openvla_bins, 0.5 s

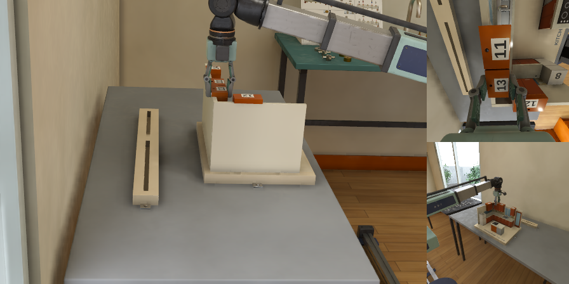R 14 -130 1761, -5 93 37, 100 2 9, 40. Camera 717, 5 -93 -37

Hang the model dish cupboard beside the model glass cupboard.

129 118 124 128 128 128 134
